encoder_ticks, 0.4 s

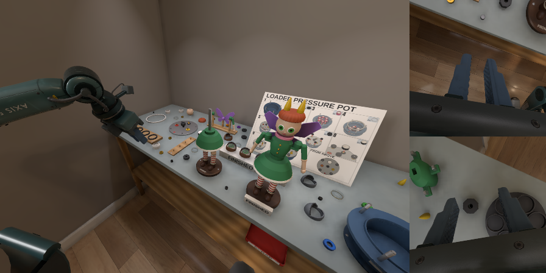R joints 110 66 -121 56 -104 71 69, 505 -686 861, 14 -48 -87, -97 -25 -2, 52. L joints 129 76 -112 120 -86 78 28, 439 315 945, 40 -11 -91, -26 -96 0, 18. Torso joints 250. Base. Camera 116 20 1199, 82 19 -54, 22 -97 0
3304,2794,669,2688,870,2858,2836,52,3514,2914,779,3409,1073,2934,2366,18,250,0,0,2048

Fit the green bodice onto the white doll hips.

3306,2795,669,2690,868,2859,2837,52,3514,2915,779,3408,1073,2934,2366,18,250,10,-53,2102
